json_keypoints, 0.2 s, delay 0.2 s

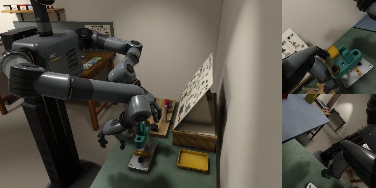R 498 -218 171, -9 12 -99, -98 -18 7, 56, tips 17 11 123, 27 83 125, 6 83 125, -13 40 67. L 562 -28 200, -1 -2 -100, -100 0 1, 96, tips 17 12 122, 29 -104 124, 6 -104 125, -13 -40 67. Base. Camera 866 -736 742, -36 80 -48, 92 39 -4
{"right": {"points": [509.2, -232.0, 289.6, 535.5, -211.5, 168.3, 461.2, -224.9, 173.5], "thumb": [16.7, 10.5, 123.5], "index": [26.8, 82.5, 124.8], "middle": [5.6, 82.9, 124.7], "ring": [-13.1, 40.3, 66.6]}, "left": {"points": [563.6, -25.2, 320.0, 504.0, -28.1, 200.8, 620.0, -27.8, 199.2], "thumb": [17.0, 11.7, 122.2], "index": [28.8, -103.6, 124.3], "middle": [5.6, -103.7, 125.1], "ring": [-13.1, -40.3, 66.7]}, "base": [0.0, 0.0, 0.000]}

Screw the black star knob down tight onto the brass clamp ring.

{"right": {"points": [509.7, -240.1, 289.4, 536.3, -219.6, 168.1, 461.4, -233.1, 173.3], "thumb": [16.8, 10.2, 123.5], "index": [26.5, 82.8, 124.8], "middle": [5.6, 83.4, 124.7], "ring": [-13.2, 40.3, 66.7]}, "left": {"points": [561.5, -19.0, 320.9, 509.8, -20.1, 200.6, 614.3, -21.6, 201.1], "thumb": [17.2, 1.7, 123.9], "index": [28.0, -95.6, 124.6], "middle": [5.6, -96.2, 124.7], "ring": [-13.2, -40.4, 66.4]}}
